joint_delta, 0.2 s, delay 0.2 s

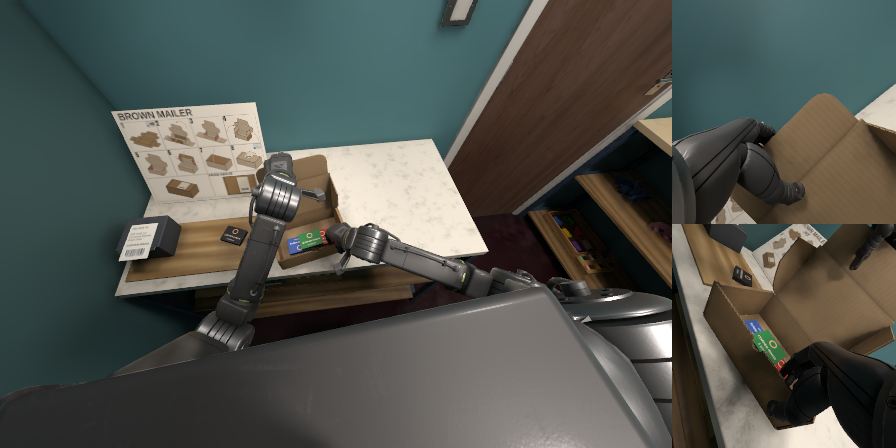R joints 13 35 -54 120 7 -64 38, 395 -66 59, 4 2 -100, 89 44 5, 28, tips 12 19 104, 18 60 105, 4 60 105, -10 60 102, -24 61 92. L joints 16 0 -34 116 -24 -75 31, 537 29 229, 44 0 -90, -90 1 -44, 43, tips 12 -12 104, 18 -67 105, 3 -67 105, -10 -68 102, -23 -69 92. Torso joints 815. Base. Camera 119 -13 669, 50 -10 -86, -19 -98 0

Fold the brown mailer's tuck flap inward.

R499495499491499497501501t500500500i500500499m499500500r500500500l500500500 L499500500500500500500500t500500500i500500500m500500500r500500500l500500500 B500500500
